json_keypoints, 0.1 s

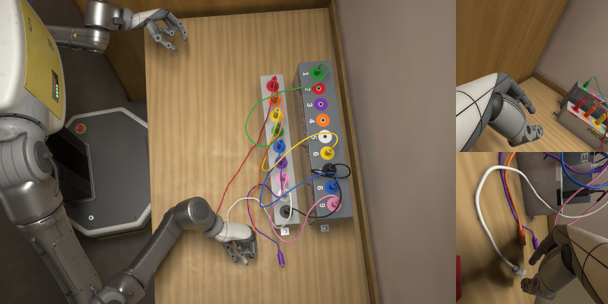R 488 -478 33, 3 -70 -71, 100 4 0, 15, tips 15 29 134, 16 73 136, 7 47 80, -11 44 71. L 415 155 160, 54 -67 -51, -78 -63 0, 12, tips 15 -30 134, 17 -71 135, 7 -47 80, -11 -44 71. Base. Camera 443 -519 1460, 4 24 -97, 98 -18 -1
{"right": {"points": [484.5, -393.0, 117.8, 471.1, -478.3, 32.6, 505.7, -476.7, 32.7], "thumb": [15.0, 29.0, 134.1], "index": [16.2, 72.8, 135.8], "middle": [7.1, 46.8, 79.9], "ring": [-11.0, 43.5, 71.1]}, "left": {"points": [349.7, 235.1, 221.2, 402.3, 144.6, 160.5, 427.5, 165.1, 160.4], "thumb": [15.2, -30.5, 134.3], "index": [16.6, -70.9, 135.3], "middle": [7.1, -47.3, 79.8], "ring": [-11.0, -43.6, 71.5]}, "base": [0.0, 0.0, 0.000]}

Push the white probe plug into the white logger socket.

{"right": {"points": [483.7, -393.4, 102.3, 471.3, -478.6, 17.0, 505.4, -476.8, 17.1], "thumb": [14.9, 29.1, 134.1], "index": [16.2, 73.2, 135.6], "middle": [6.7, 47.1, 79.2], "ring": [-11.0, 43.6, 70.5]}, "left": {"points": [349.6, 235.1, 221.2, 402.4, 144.5, 160.7, 427.4, 164.9, 160.6], "thumb": [15.0, -31.1, 134.2], "index": [16.6, -70.6, 135.3], "middle": [7.0, -47.3, 79.4], "ring": [-11.1, -43.8, 71.8]}}
